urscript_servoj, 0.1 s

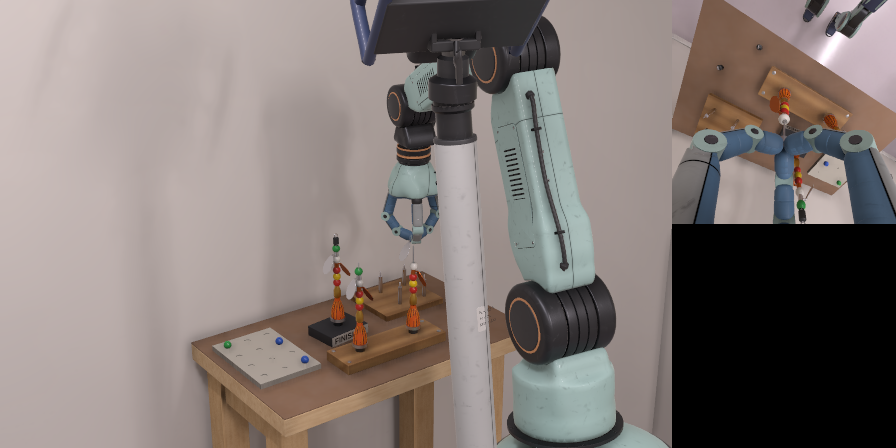R joints 12 7 107 2 59 -102, 415 -86 203, 0 0 -100, 1 100 0, 3, tips 0 -10 132, 8 5 132, -8 5 132. Torso joints 283. Base. Camera -991 1041 937, 77 -53 -36, -57 -82 -2
servoj([0.2073, 0.1285, 1.8598, 0.0288, 1.0254, -1.7781])
rq_move(250)
set_thumb([0.000, -0.010, 0.132])
set_index([0.008, 0.005, 0.132])
set_middle([-0.008, 0.005, 0.132])
set_torso([0.283])
set_base([0.000, 0.000, 0.0000])

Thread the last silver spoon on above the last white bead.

servoj([0.2046, 0.1324, 1.8638, 0.0284, 1.0175, -1.7842])
rq_move(255)
set_thumb([0.000, -0.008, 0.131])
set_index([0.005, 0.003, 0.130])
set_middle([-0.005, 0.003, 0.130])
